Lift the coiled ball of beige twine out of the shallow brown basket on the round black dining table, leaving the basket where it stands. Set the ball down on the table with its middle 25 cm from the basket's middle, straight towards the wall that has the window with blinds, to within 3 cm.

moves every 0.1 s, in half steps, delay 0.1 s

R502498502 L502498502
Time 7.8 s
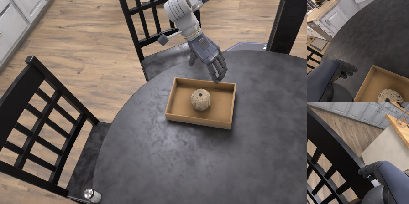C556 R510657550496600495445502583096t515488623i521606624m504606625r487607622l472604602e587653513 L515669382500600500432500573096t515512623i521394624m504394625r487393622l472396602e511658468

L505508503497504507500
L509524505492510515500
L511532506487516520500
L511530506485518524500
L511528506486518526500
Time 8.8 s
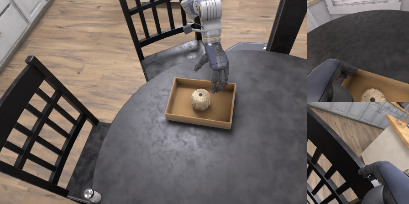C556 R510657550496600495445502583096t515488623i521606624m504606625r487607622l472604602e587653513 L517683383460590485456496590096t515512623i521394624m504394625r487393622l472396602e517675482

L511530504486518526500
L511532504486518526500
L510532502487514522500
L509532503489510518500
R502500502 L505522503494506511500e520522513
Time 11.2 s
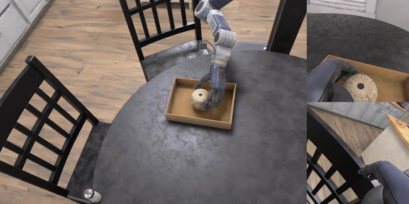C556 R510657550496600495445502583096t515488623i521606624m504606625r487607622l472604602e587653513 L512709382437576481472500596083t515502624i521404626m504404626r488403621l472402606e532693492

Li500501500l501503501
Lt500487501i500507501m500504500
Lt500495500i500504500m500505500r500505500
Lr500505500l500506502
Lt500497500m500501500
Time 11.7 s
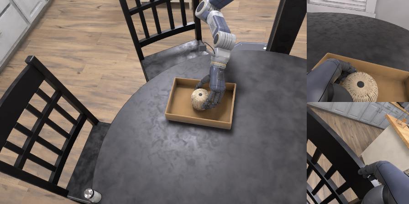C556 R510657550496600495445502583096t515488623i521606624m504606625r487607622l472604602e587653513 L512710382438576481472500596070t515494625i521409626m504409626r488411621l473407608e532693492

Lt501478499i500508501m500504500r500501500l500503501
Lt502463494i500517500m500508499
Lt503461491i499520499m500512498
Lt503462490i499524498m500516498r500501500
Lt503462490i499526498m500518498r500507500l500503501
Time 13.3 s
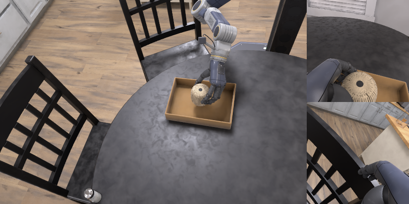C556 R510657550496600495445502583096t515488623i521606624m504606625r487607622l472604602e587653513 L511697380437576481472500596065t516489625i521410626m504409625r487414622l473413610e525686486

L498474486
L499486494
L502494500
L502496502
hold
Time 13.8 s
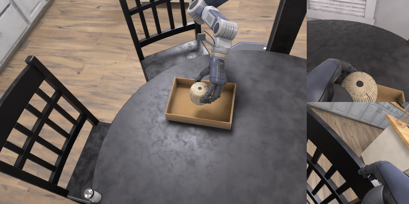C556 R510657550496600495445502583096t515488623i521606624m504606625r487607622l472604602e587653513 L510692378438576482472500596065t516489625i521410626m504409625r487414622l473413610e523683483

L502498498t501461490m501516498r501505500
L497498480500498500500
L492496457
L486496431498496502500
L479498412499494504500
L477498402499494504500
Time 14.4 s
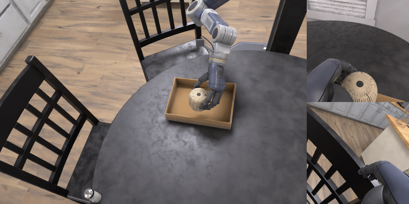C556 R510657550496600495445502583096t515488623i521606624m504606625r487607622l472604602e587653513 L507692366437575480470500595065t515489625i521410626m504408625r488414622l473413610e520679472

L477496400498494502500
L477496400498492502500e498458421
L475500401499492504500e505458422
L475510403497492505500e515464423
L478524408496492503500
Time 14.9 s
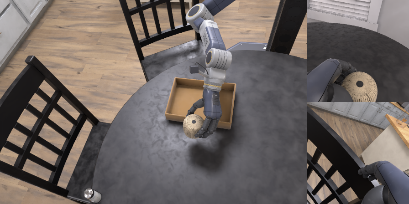C556 R510657550496600495445502583096t515488623i521606624m504606625r487607622l472604602e587653513 L499694335437573476464500593065t515489625i521410626m504408625r488414622l473413610e521669450

L483544424498494502500
L487558441
L491556467
L496548488
L500536500
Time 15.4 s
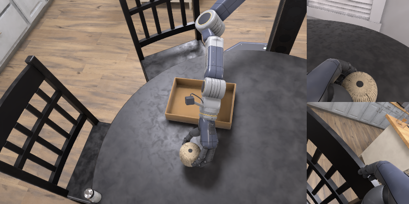C556 R510657550496600495445502583096t515488623i521606624m504606625r487607622l472604602e587653513 L495706321437573474462500592065t515489625i521410626m504408625r488414622l473413610e529668437

L503524504
L505512503
hold
hold
L502498502
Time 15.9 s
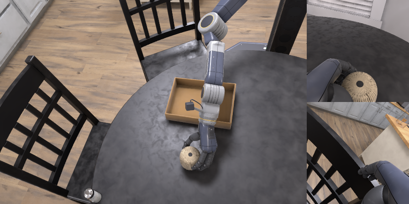C556 R510657550496600495445502583096t515488623i521606624m504606625r487607622l472604602e587653513 L495711321437573474462500592065t515489625i521410626m504408625r488414622l473413610e530669437

Lt500470494i499518499m500512499r500504500
Lt500489499i500506500m500504500r500501500
Lt500501500i500499500m500499500r500499500l500499500
Lt500502500i500498500m500498500r500498500
Lt500502500i500497500m500497500r500496500l500497499
Lt500503500i500496500m500496500r500495500l500496499
Lt500514499i500490500m500491500r500491500l500491497
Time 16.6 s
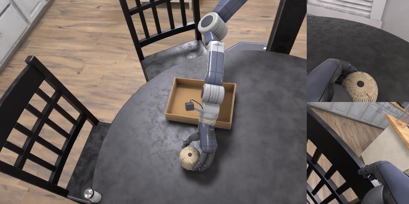C556 R510657550496600495445502583096t515488623i521606624m504606625r487607622l472604602e587653513 L495711321437573474462500592073t515493624i521406626m504405625r488409622l472410609e530669437

Lt500511500i500494501m500494500r500494500
Lt500507500i500498500m500499500
Lt499500500i500504500m500504500r500499500
Lt500499500m500504500
Lt500499500i500502499
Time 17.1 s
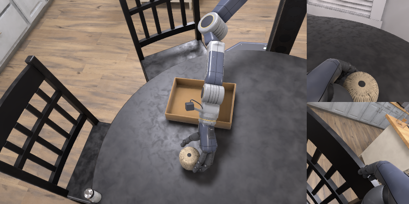C556 R510657550496600495445502583096t515488623i521606624m504606625r487607622l472604602e587653513 L495711321437573474462500592085t515503624i521403626m504403625r487403622l473405607e530669437

L502496502t500505500i500495500m500495500r500494500l499494497
L507486505t500509499i500491499m500491500r500492500l500493496
L511472508r500492500l500493496
L516456514l499494497
L519442519
L523432529l499496498
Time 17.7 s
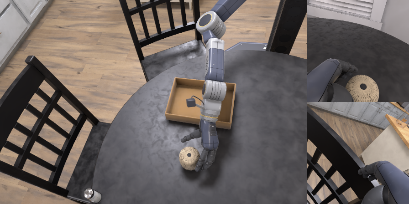C556 R510657550496600495445502583096t515488623i521606624m504606625r487607622l472604602e587653513 L498704323437573474461500592096t515512623i521395624m504394626r487394622l472398604e527668440

L522428537e470484531
L518432540
L514442538
L511458531
L507472521500500500500
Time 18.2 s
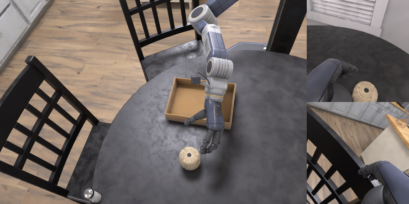C556 R510657550496600495445502583096t515488623i521606624m504606625r487607622l472604602e587653513 L502687333437573473461500592096t515512623i521394624m504394626r487393622l472396602e521666448

L504486512
hold
hold
hold
hold
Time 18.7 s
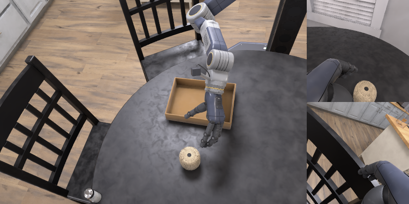C556 R510657550496600495445502583096t515488623i521606624m504606625r487607622l472604602e587653513 L502685335437573473461500592096t515512623i521394624m504394626r487393622l472396602e520665449

hold
hold
hold
hold
hold
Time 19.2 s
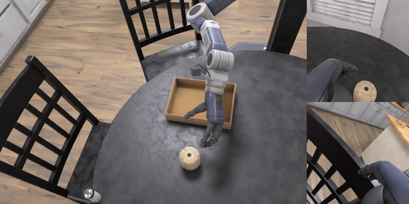C556 R510657550496600495445502583096t515488623i521606624m504606625r487607622l472604602e587653513 L502685334437573473461500592096t515512623i521394624m504394626r487393622l472396602e520665449

done
